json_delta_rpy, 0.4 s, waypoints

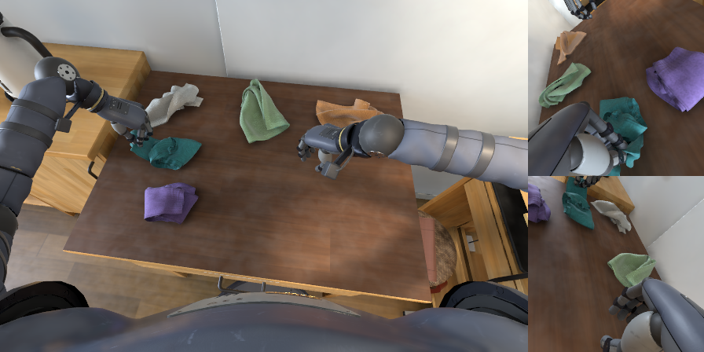R 450 -121 902, 0 0 -100, 75 67 0, 30, tips 15 25 125, 21 69 126, 4 69 126, -12 70 122, -27 72 109. L 526 340 882, -1 15 -99, -8 98 16, 0, tips 14 -38 125, 21 -50 126, 3 -51 126, -13 -48 122, -28 -49 109. Base. Head 0 62. Camera 115 0 1456, 47 0 -88, 0 -100 0

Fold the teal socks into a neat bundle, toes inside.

{"right": {"position": {"x": -0.7, "y": 0.3, "z": -0.1}, "thumb": {"thumb_x": 0.2, "thumb_y": 0.0, "thumb_z": 0.0}, "index": {"index_x": 0.0, "index_y": 0.1, "index_z": 0.0}, "middle": {"middle_x": 0.0, "middle_y": 0.1, "middle_z": 0.0}, "ring": {"ring_x": 0.0, "ring_y": 0.1, "ring_z": 0.0}, "little": {"little_x": 0.0, "little_y": 0.2, "little_z": 0.0}}, "left": {"position": {"x": 0.0, "y": -25.0, "z": 5.0}, "rotation": {"roll": 6.7, "pitch": 0.6, "yaw": -2.7}, "thumb": {"thumb_x": 5.5, "thumb_y": -37.8, "thumb_z": -18.7}, "index": {"index_x": -2.6, "index_y": 20.5, "index_z": -9.1}, "middle": {"middle_x": 1.3, "middle_y": 9.9, "middle_z": -5.1}, "ring": {"ring_x": 0.0, "ring_y": 0.1, "ring_z": 0.0}, "little": {"little_x": 0.1, "little_y": 0.0, "little_z": 0.0}}}
